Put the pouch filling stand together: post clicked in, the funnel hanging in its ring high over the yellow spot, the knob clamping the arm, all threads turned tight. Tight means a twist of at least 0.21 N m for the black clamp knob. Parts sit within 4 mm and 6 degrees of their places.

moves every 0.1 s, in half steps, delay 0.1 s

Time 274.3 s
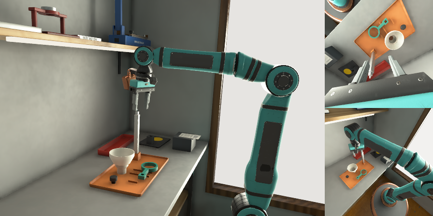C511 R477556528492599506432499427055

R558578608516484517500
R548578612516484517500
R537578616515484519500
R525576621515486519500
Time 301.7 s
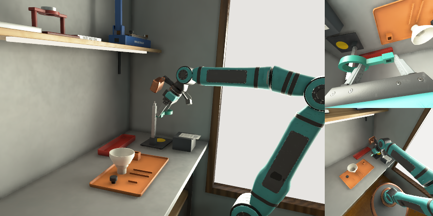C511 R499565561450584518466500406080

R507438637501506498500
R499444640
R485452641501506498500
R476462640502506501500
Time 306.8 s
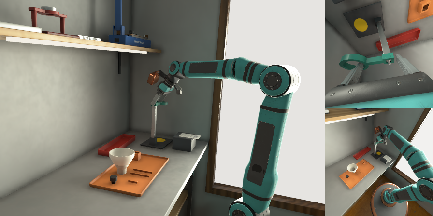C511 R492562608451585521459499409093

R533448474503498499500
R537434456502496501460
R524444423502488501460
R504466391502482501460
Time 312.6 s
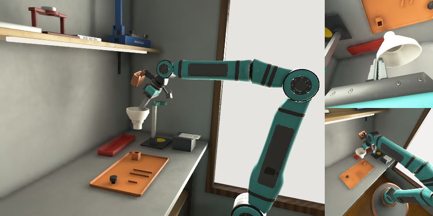C511 R476558558449584517467500405002

R553420606500522500500
R554420609500522500500
R554422609503522499500
R555424611503522499500
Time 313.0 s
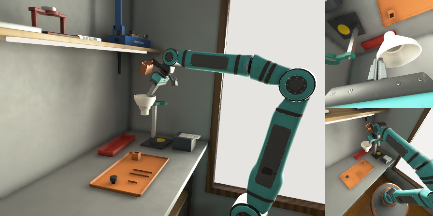C511 R484545576451584523456499410002

R554430613503522499500
R557436617502524501500
R558442619502526501500
R558454624501526498500
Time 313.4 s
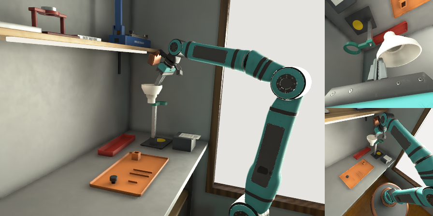C511 R493533594455584529446500416002

R558470628501528498500
R555498629501530498500
R552522626503530499500
R544542610503528499500
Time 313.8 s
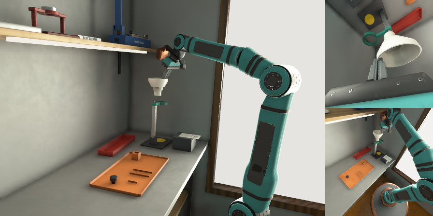C511 R502527614460584535434500425002

R534550590503522499500
R523550558502516501500
R512544530
R505530512
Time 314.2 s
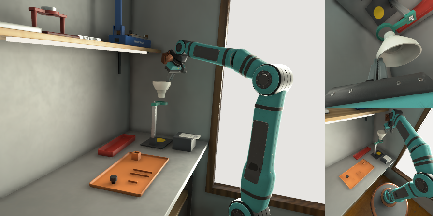C511 R509534630465584541424500435002

R502520501
hold
hold
hold
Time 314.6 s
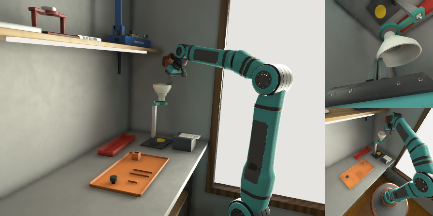C511 R509538632465584542423500436002

hold
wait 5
R500516500495500502500
R501534503489500504500
R500550504487500505500
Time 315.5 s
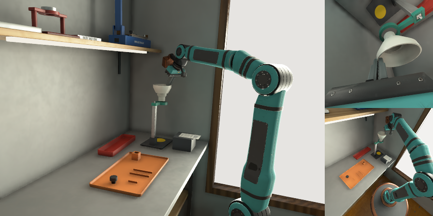C511 R509539632465584541423499436002

R499558502488500505500
R499554497
R500548496
R499540493
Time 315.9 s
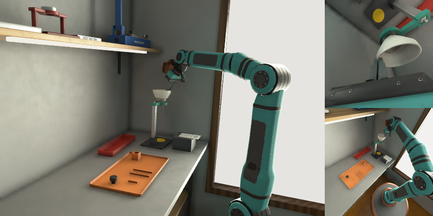C511 R509547633463586536423493436002

R498532495
hold
hold
hold
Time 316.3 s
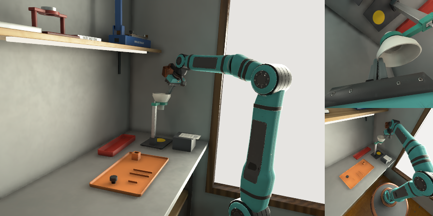C511 R509552633463586536423493436002

hold
R502502496500500500522
hold
hold
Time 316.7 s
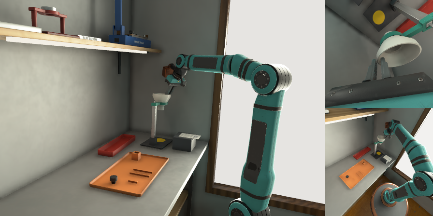C511 R509552633463586536423493436022

R499500497
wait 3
R499480497
R500462491500498500520
R496444462499488497500
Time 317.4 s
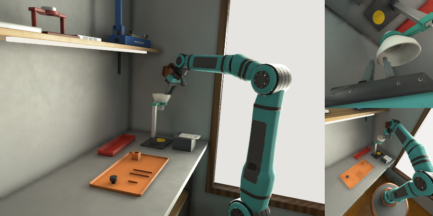C511 R509551633463586535423493436024

R493442428495478496500
R490448393495466493500
R487460371494458490500
R484474359494454490500
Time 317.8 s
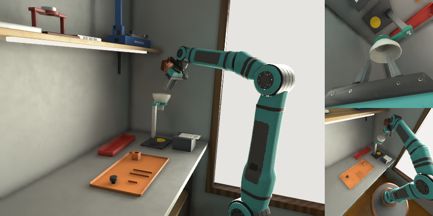C511 R508542622461587529432494427044

R484480354492452489500
R480492354493452488500
R476500357493452488500
R468514360495452488500
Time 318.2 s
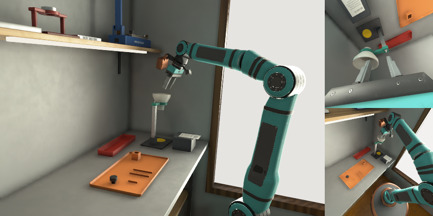C511 R505539599461591516452495412044

R465524363495452488500
R458536366495452487500
R453548368495452487500
R448556370497452488500
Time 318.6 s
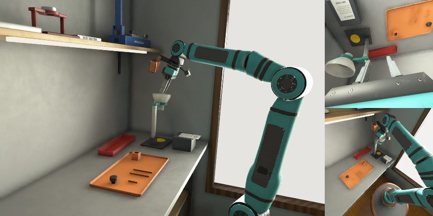C511 R500542578465593505477496403044

R444562373499454488500
R442568376500454487500
R441574380500454487500
R439578383502454487500
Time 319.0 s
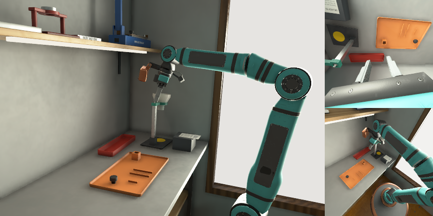C511 R491552559472596497502497400044

R441580384501454489500
R441580384503456490500
R441580384503456488500
R440580386503454488500
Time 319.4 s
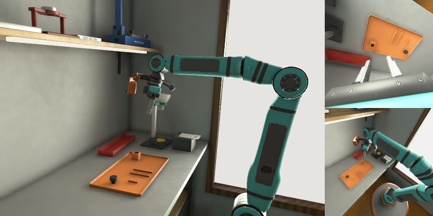C511 R482564541480598492526498404044

R442578387505454489500
R442580387505454489500
R442580385507454490500
R442580385507454490500
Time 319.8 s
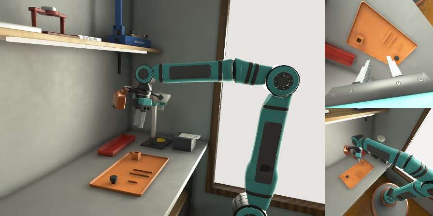C511 R473576523488599491550498413044

R442580385506452492500
R443580388508452493500
R445580389508452493500
R447580390510454494500
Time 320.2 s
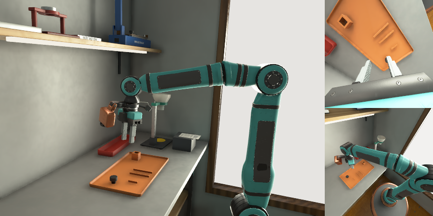C511 R464588506495600494571499429044

R450578393510456494500
R457576410509462495500
R467572431506470496500
R479560456
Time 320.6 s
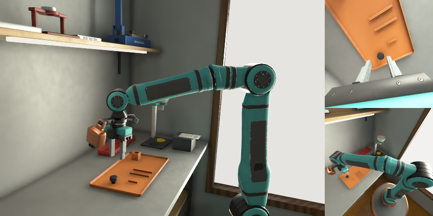C511 R456600490499600499585500448044

R489548477
R495534488500496500500
R498522495
hold
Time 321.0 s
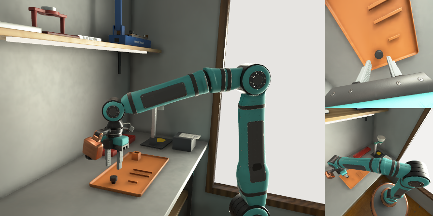C511 R454607486500600500588500453044

hold
R501504498
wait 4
R499504497
hold
hold
hold
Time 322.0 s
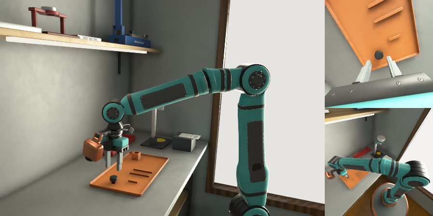C511 R454608486500600500588500453044

R501502498
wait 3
R501518498
R501534498
R501548498
R501552498
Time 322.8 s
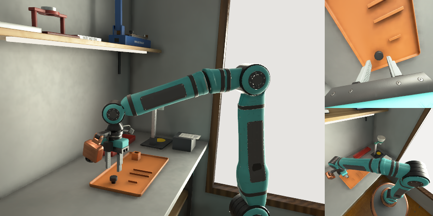C511 R454610486500600500588500453044

R501550498
R501544498
R501530498
hold
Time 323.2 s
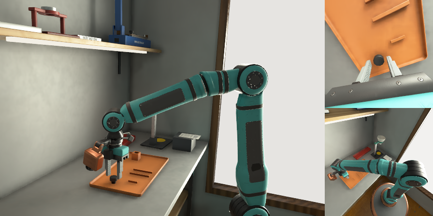C511 R454618486500600500588500453044

hold
hold
R499504497500502500460
R499502497500502500460
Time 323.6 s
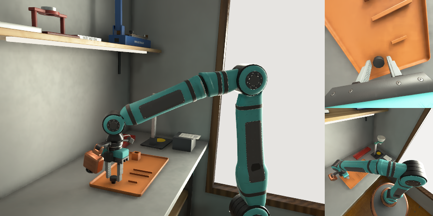C511 R454619486500600500588500453044

R499502497500500500468
hold
hold
hold
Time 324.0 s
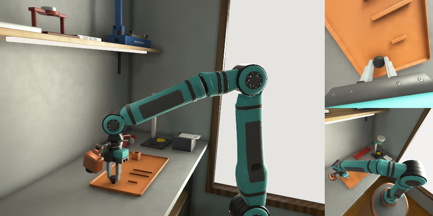C511 R454619486500600500588500453030

R501484498
R502462501
R505432513502504501500
R511412532500508500500
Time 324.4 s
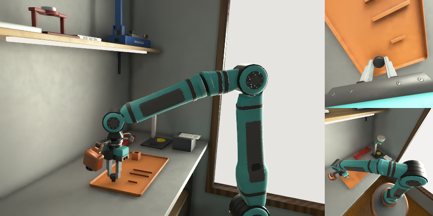C511 R454616486500600500588500453030

R517402557500514500500
R526402579500518500500
R529404592501520498500
R532406598503520499500
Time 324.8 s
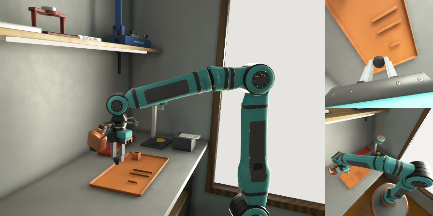C511 R457601496500600499584500446030

R532408600503522499500
R535410602503522499500
R534412603503522499500
R535416606501522498500
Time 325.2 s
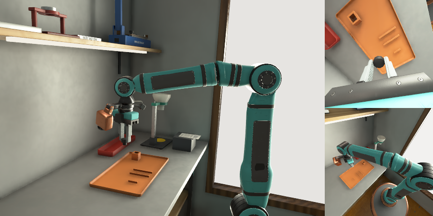C511 R462585512500600500577500437030

R535418611503524499500
R536422613501524498500
R536424613503524499500
R538426614502524501500
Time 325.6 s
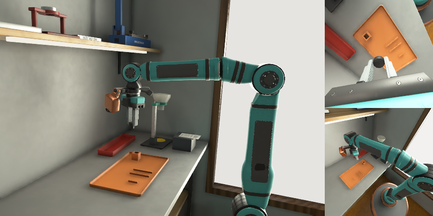C511 R468572530500600499569500427030

R537430616503524499500
R538432619502526501500
R537436620501526498500
R539438621501526498500
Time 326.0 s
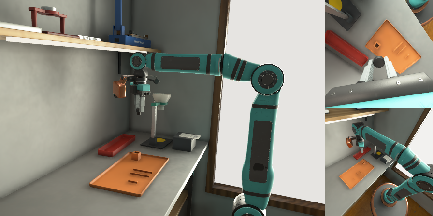C511 R474560549499600499558500419030

R540442624503526499500
R540448624503526499500
R541454627503528499500
R540458628501528498500
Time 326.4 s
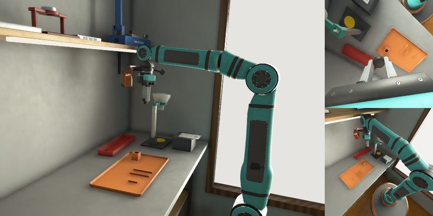C511 R480551569500600499546500411030

R542464629501528498500
R542472629503526499500
R538486614503524499500
R531500595503520499500
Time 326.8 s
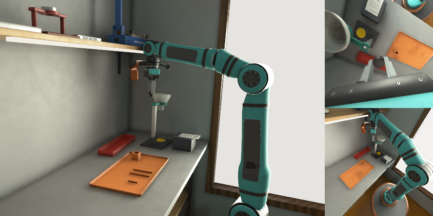C511 R487544590500600499532500405030

R519518562501514498500
R510528534
R503526512
R502518501
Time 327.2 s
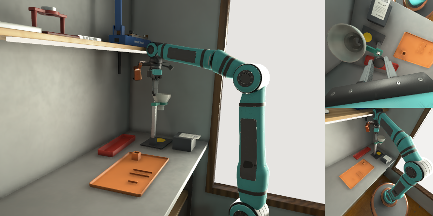C511 R490547601500600500524500403030

R501510498
R499506497
hold
hold
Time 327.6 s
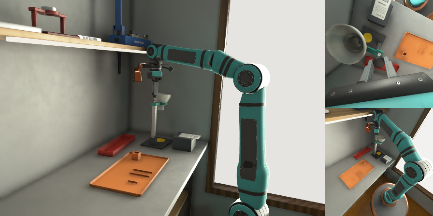C511 R490548601500600500524500403030

hold
hold
hold
hold
R500500496
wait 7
R502502496
R502508496
R502512496502500501500
R502516496
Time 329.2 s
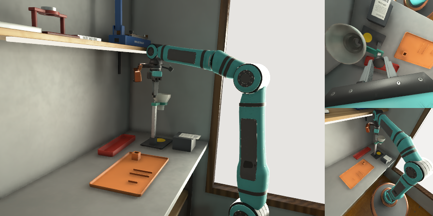C511 R490548601500600500524500403030

R502516496
R502516496
R502514496
R500514496
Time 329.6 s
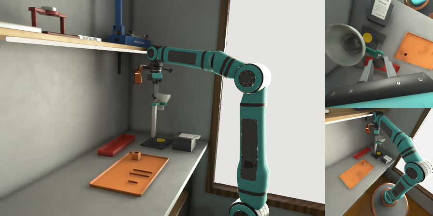C511 R491551601500600500524500403030

R500514496
R500516496
R499516497
R501516498
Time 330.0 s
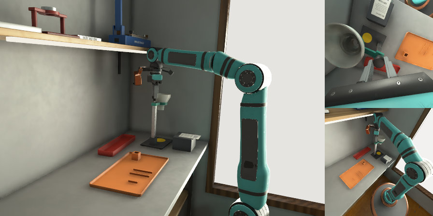C511 R491553601500600500524500403030

R501514498
hold
hold
hold
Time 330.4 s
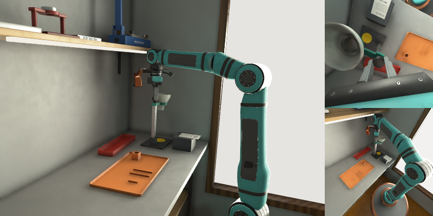C511 R491555601500600500524500403030

R499504497500544500500
R499504497500586500500
R497504496500622500500
R497504496502632501500
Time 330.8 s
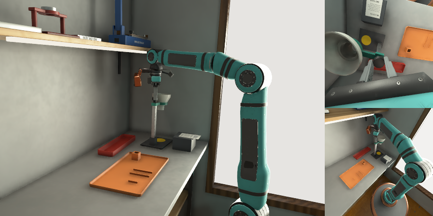C511 R491555601500600500498500400030

R497504496502636501500
R499504497502638501500
R499504497502638501500
R499504497502638501500
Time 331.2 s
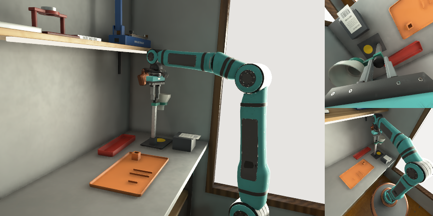C511 R491555601500600500430500428030

R499504497501638498500
R499504497501640498500
R498502499501640498500
R499502497501638498500
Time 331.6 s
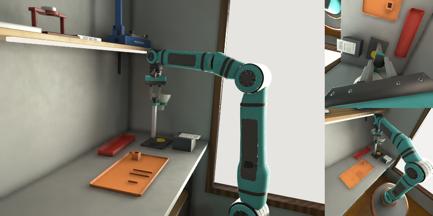C511 R491555601500600500400500497030

R498502499501638498500
R498502499501638498500
R500502500501638498500
R501502498501638498500
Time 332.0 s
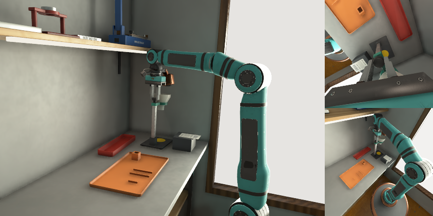C511 R490555601500600500426500567030

R501502498500638500500
R501502498500638500500
R501502498500638500500
R501502498500632500500
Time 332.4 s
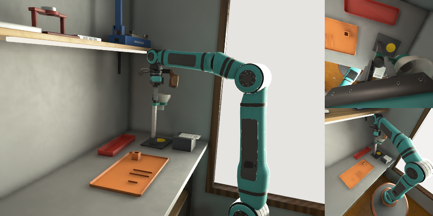C511 R490555601500600500493500600030

R501502498500596500500
R501502498500556500510
R501502498500522500509
hold
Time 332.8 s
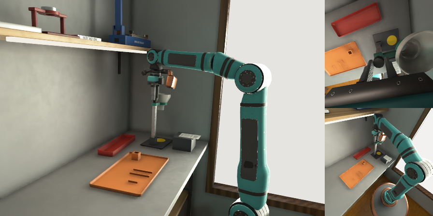C511 R491555601500600500543501591040

hold
hold
hold
R499502497500454500500
R499502497500410500500
